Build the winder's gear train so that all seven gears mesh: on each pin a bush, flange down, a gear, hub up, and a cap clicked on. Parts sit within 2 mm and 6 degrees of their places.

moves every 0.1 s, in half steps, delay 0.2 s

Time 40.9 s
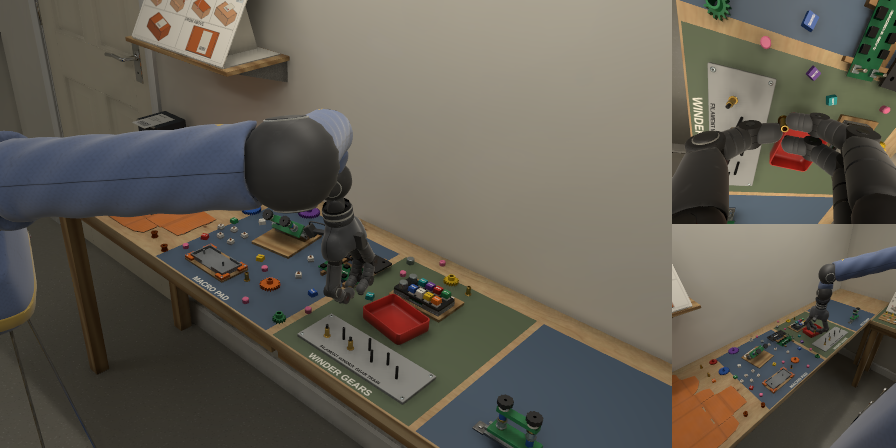C529 R510712541518598503559487580001t500487658i515511660m485508659e483593438

R489522452
R493526477
R496518493
hold
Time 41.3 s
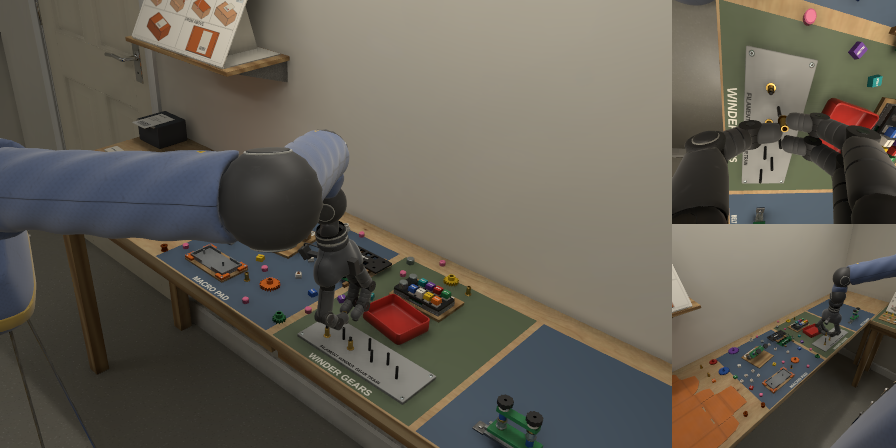C529 R507717529517599502561488578001t500487658i515511660m485508659e480597427

hold
R496496502
hold
hold
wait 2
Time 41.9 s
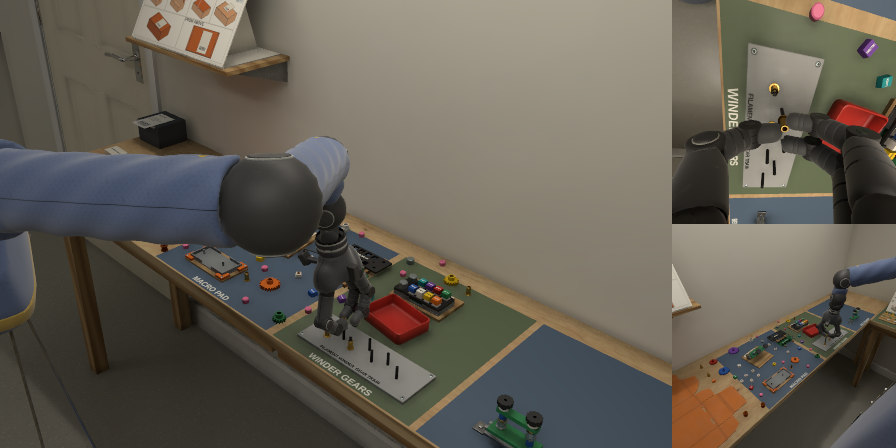C529 R508718529517599502561488578001t500487658i515511660m485508659e480597427

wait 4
R497498504
R497500504
R496502502
R496504502
R498504501
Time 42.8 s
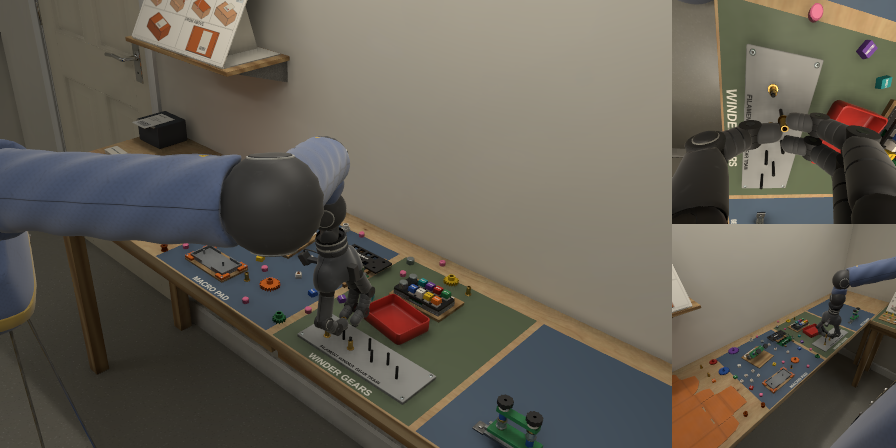C529 R507719529517599502561488578001t500487658i515511660m485508659e480598427

R500502500
R499506498
R497512499
R498518501
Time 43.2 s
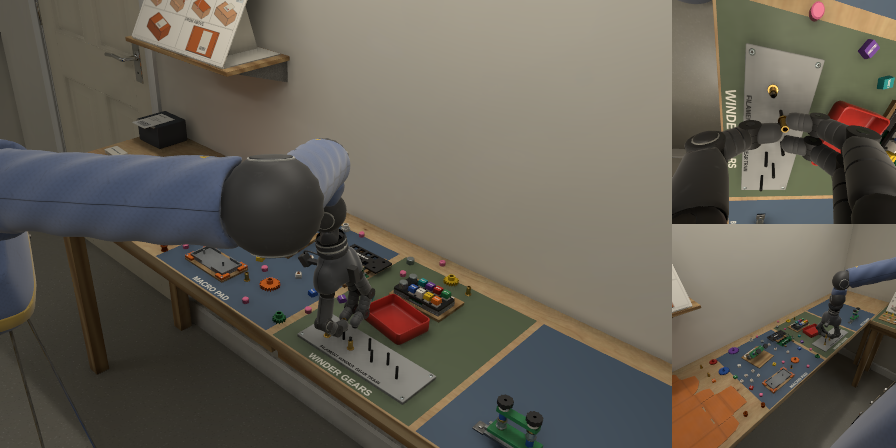C529 R508720529517599502561488578001t500487658i515511660m485508659e481598427

R498518501e502510499
R496518502e502510499
R496516502e502510499
R498512501
